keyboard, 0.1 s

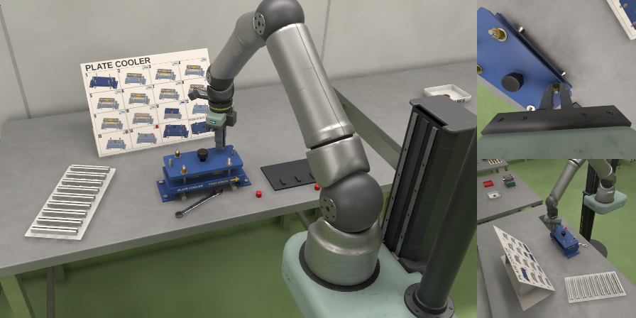R -42 752 1158, 0 100 0, 34 0 94, 12. Camera 856, 1 57 82, 100 -2 0

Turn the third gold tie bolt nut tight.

> e9 x12
